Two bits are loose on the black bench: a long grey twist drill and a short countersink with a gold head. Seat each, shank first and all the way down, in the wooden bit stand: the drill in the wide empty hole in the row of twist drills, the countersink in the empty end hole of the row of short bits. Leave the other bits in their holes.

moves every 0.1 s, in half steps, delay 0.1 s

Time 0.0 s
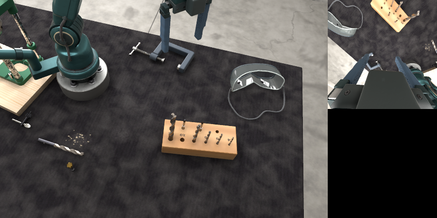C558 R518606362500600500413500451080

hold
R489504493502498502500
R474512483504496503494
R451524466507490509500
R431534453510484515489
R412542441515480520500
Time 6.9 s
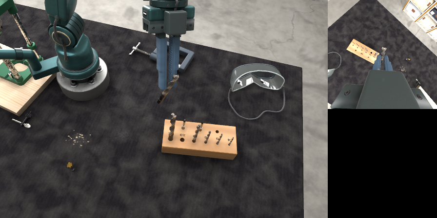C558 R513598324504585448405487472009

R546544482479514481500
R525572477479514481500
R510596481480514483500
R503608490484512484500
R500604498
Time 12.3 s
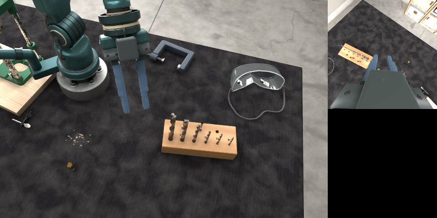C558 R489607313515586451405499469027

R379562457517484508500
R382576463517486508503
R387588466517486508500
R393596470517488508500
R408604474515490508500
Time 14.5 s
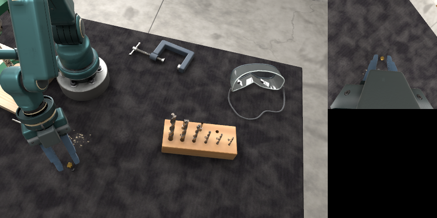C558 R453648301514595473412500453026

R500520498
R500510498500500500497
hold
R500500500500500500476
hold
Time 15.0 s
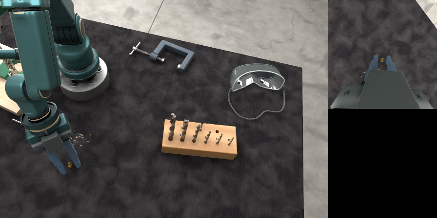C558 R453651301514595473412500453012

hold
R500500500
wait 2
R506482501500498500500
R512460502
R527434505500496500500
R541418507500494500500
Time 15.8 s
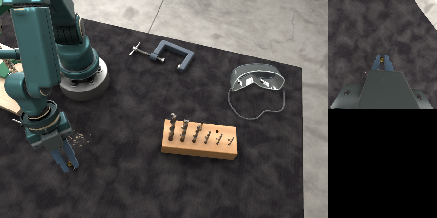C558 R454647301515595473412500452012

R568416509500492500500
R594422512500490500500
R614436511500488500500
R627450512500488498500
R635464511500486498500
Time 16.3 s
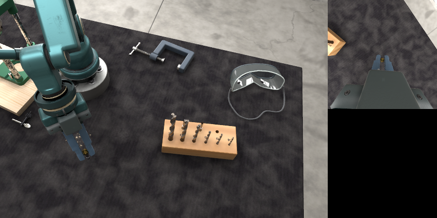C558 R470632303515595474415499447012

R638474510500486498500
R640480510502484498500
R642482510502484498500
R642484510502484498500
R642486510500484498500
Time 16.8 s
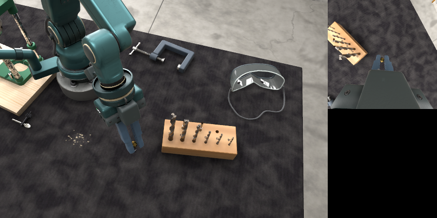C558 R498626304518595476421499439012

R642486510500484498500
R643488512500484498500
R635488517500486498500
R628490524501488496500
R612492538502488498500
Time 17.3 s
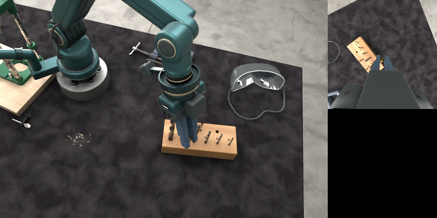C558 R527623307520595477428499431012

R592494555502490498500
R570500572500490498500
R551506584500492498500
R532522574
R519540554502496500500
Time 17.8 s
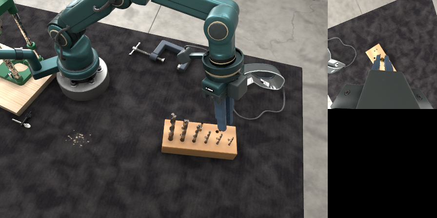C558 R543623319523595479432499426012

R510558531502496500500
R504566514
R501564504
R500554500
R500538500
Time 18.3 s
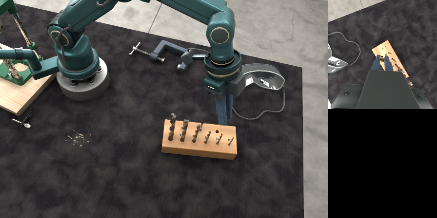C558 R545634325523595480434500425012

hold
hold
hold
hold
R498504498
R498510498
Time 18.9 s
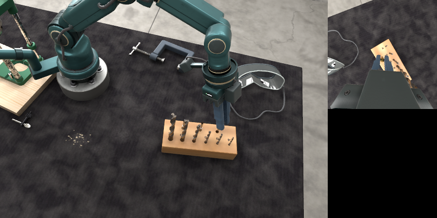C558 R545638325523595480434500425012

R498514498
R500518500
R500518500
R500516500
R500510500
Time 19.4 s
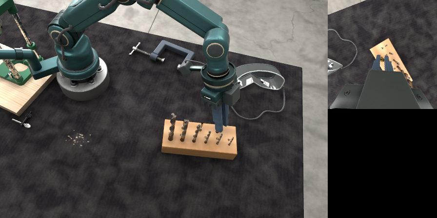C558 R545641324523595480434500425012

R500506500
hold
hold
hold
R500508500
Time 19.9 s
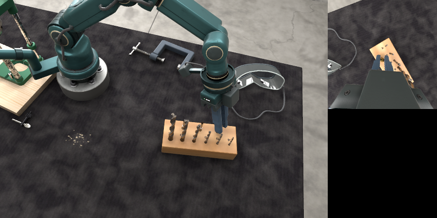C558 R545642324523595480434500425012

R500514500
R500520500
R500518500
R500512500
hold
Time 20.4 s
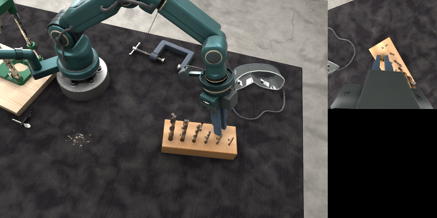C558 R545645325523595480434500425012

hold
hold
R500502500500500500510
R500502500500500500509
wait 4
R498492502
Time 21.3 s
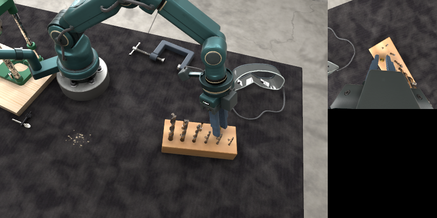C558 R545645325523595480434500425021

R495478505
R489458509
R482440514
R475426521500500500506
R464418531
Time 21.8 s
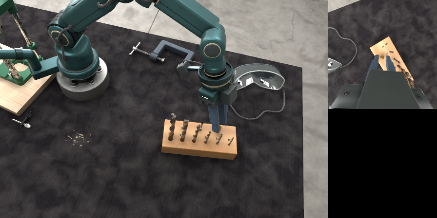C558 R543638326524595480434500425024

R457424538500500500510
R451438545
R451458543500500502503
R458474536
R469486524
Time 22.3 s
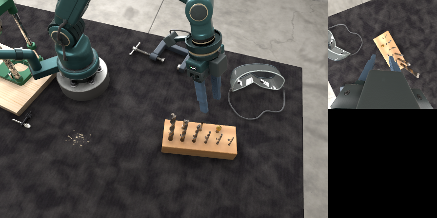C558 R534625334524595479434500425039

R482494514
hold
hold
hold
hold
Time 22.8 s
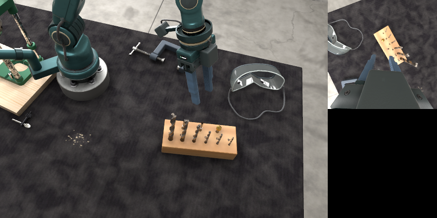C558 R531624337523595480434500425039

hold
hold
hold
hold
hold
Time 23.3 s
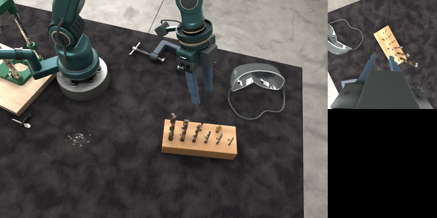C558 R531624337523595480434500425039

hold
hold
hold
hold
hold
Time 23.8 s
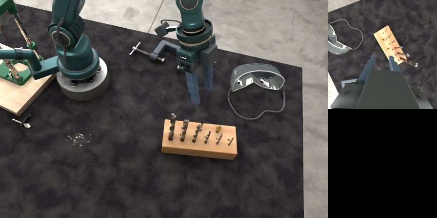C558 R531624337523595480434500425039

done
